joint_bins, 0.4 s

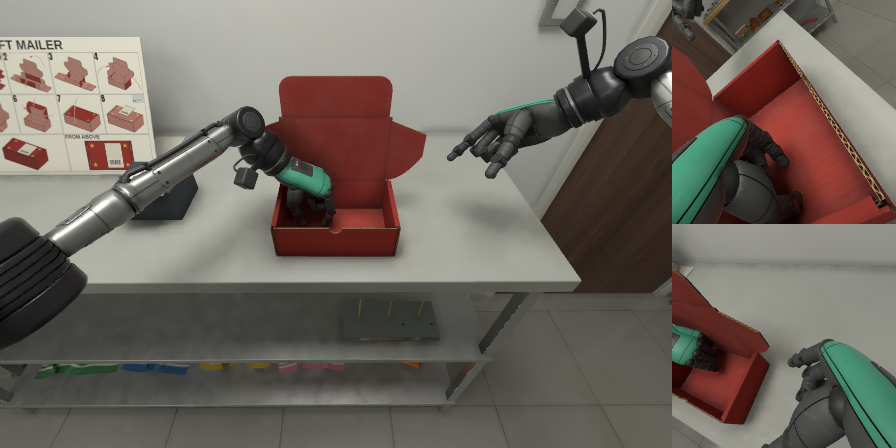R joints 64 49 -39 78 96 -81 32, 563 -220 1043, -35 67 -65, 93 15 -34, 72, tips 15 -12 123, 15 106 124, 6 43 74, -10 40 66, -22 39 60. L joints 72 23 -63 62 94 -72 -58, 578 44 898, 1 -1 -100, -4 100 -1, 16, tips 14 -25 125, 15 -69 126, 6 -43 75, -10 -40 66, -21 -39 60. Torso joints 264. Base. Head 0 38. Camera 127 0 1322, 72 0 -69, 0 -100 0

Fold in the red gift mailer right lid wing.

119 125 123 135 120 166 183 190 128 128 128 128 128 128 128 128 128 128 128 128 128 128 128 128 128 128 127 128 128 128 47 129 129 127 127 128 127 128 128 128 128 128 128 128 128 128 129 128 128 128 128 128
